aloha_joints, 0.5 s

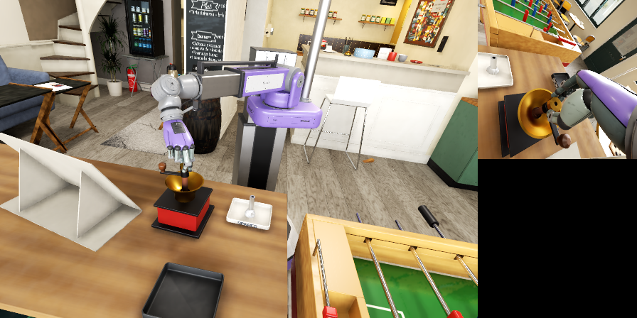R joints 51 92 164 35 -81 -75, 555 -445 210, 0 0 -100, 93 37 0, 25, tips 16 26 122, 24 66 123, 6 67 123, -8 28 65, -17 31 57. Torso joints 710. Base. Camera 1230 -431 612, -85 19 -48, 16 98 10
[0.887, 1.604, 0.164, 0.619, -1.416, -1.308, 0.27, 0.016, 0.026, 0.122, 0.024, 0.066, 0.123, 0.006, 0.067, 0.123, -0.008, 0.028, 0.065, -0.017, 0.031, 0.057, 0.710, 0.000, 0.000, 0.000]

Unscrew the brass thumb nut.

[0.756, 1.609, 0.082, 0.055, -0.968, -0.094, 0.38, 0.015, 0.022, 0.122, 0.024, 0.073, 0.123, 0.006, 0.072, 0.123, -0.008, 0.030, 0.074, -0.017, 0.031, 0.064, 0.709, 0.000, 0.000, 0.000]
